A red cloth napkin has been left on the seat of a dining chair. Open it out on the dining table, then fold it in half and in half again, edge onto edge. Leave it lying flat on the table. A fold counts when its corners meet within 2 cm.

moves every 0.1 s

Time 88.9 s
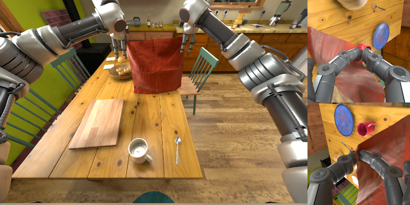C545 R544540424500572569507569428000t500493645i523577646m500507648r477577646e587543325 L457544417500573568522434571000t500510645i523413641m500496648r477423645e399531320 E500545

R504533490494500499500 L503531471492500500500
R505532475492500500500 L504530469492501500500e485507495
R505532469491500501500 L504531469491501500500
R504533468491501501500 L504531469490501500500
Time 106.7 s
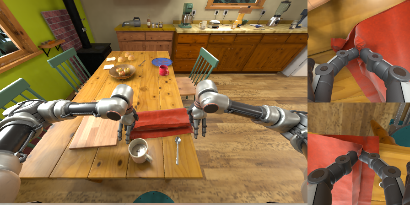C545 R554627336501600500523500403000t500490645i523582644m500505648r477583644e629579296 L468626328500600499538501593000t500511646i523423646m500494648r477423645e384578312 E500545

R504510492 L499509493500501499500
R505511492 L500510492500502499500
R504510494 L500509493500502500500
R503508495 L499507494500502500500
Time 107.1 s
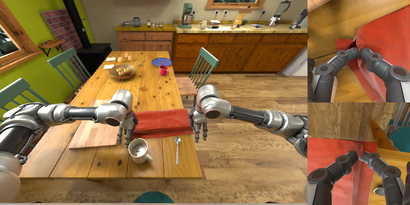C545 R556630333500600500524500403000t500490645i523582644m500505648r477583644e632581293 L468630325501600499540500592000t500511646i523423646m500494648r477423645e383580311 E500545

R502505496 L499504496500502500500m500523488
R501502498 L499502498i500500499r500499500
R501501497t500509495i500504497m500483490r500504497 Lt500490495i500495497m500516491r500495497
R501501495t500498498i500510494m500499495r500510494 L500500500t500503498i500486492m500499496r500486492
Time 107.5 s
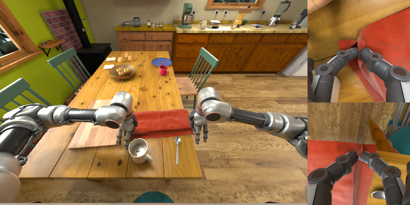C545 R556632331500600500524500403000t500490645i523583643m500505648r477583643e632581292 L467631324501600500541500591000t500511646i523422645m500494648r477422645e383581310 E500545

R502500494t500489500i500518488m500513498r500518488 L500498499t500514499i500482490m500484498r500483490
R502499494t500486501i500515489m500516499r500515489 Lt500516500i500485491m500481499r500482488
R502498493i500509492m500515501r500509492 L500498501t500514500i500488491m500483501r500486490
R502499493t500494500i500504497m500508500r500504497 L500498502t500507500i500491493
